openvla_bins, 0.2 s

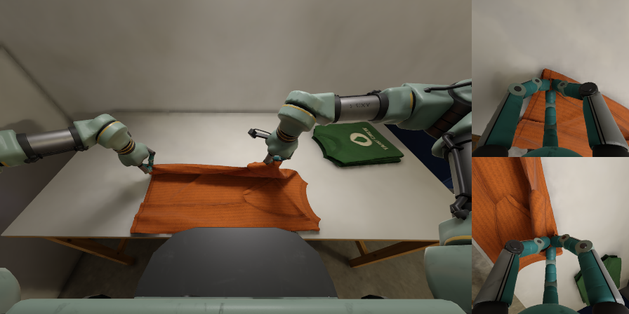R 129 3 569, -5 44 90, 71 -62 34, 2, tips 0 -9 144, 8 4 144, -8 6 144. L -357 38 658, 0 46 89, 50 -77 40, 2, tips 0 10 143, 7 -3 143, -7 -4 143. Base. Head 0 48. Camera 1391, 0 -67 -75

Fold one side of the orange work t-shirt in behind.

128 138 127 128 130 131 21 128 128 128 128 128 128 128 128 128 128 131 128 130 128 128 17 128 128 128 128 128 128 128 128 128 128 128 128 128 128
